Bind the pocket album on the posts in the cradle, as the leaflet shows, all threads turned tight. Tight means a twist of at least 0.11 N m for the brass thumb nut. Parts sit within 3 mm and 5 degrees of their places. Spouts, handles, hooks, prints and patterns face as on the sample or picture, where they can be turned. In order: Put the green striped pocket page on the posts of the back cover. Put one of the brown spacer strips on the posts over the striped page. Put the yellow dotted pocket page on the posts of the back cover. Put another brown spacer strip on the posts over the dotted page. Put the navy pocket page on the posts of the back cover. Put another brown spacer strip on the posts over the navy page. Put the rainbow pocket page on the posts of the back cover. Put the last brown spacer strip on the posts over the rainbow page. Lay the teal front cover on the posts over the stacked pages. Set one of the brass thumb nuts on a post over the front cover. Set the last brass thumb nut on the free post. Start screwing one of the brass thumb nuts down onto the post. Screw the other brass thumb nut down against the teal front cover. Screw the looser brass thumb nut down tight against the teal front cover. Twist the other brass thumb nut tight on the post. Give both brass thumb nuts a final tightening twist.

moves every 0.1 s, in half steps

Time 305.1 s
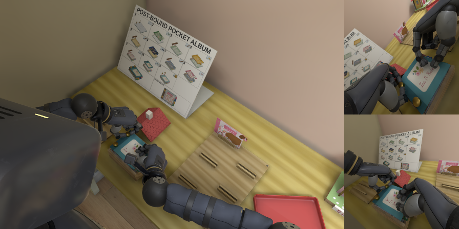C553 R475701364441571539555499584008t515535624i523558626m506558625r490540566l479539560e560659288 L465706387500600500407500463003t518467606i519440607m507457572r490460563l479461557e368660351

Lm500500497
Lt501492496m500500497r500500497l500500498
Rm499504501
Lm500500497r500499497l500500498
hold
Rm500503502 Lm500500497l500499498
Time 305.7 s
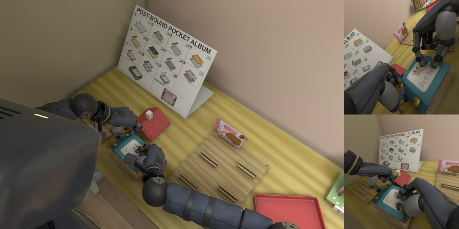C553 R475701364441571539555499584008t515535624i523558626m506559625r490540566l479539560e560659288 L465706387500600500407500463003t518467606i518440607m507456566r490459558l479460553e367660351

Lr499499498
hold
Lm500499499l500499499
Lm500499499r500498499
Lt501490496m500500501r500500501l500500501
Lt501498499i501500499m500501502r500501502
Lt500502500i500495500m500501503r500502503l501501502
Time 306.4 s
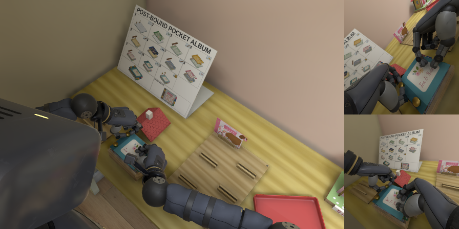C553 R475701364441571539555499584008t515535624i523558626m506559625r490540566l479539560e560659288 L465706387500600500407500463004t518467606i518439607m507456565r490459558l478459552e367660351

Lt501503500m500500503l501501502
Rm500502503 Lm500500503r500500502l501501502
Lt501501500i499498501r500500502
Lt501500500m500500502l500500502
Rm500503502 Lt501498499i500501500
Lt501494498i501506499m500500502r500500501
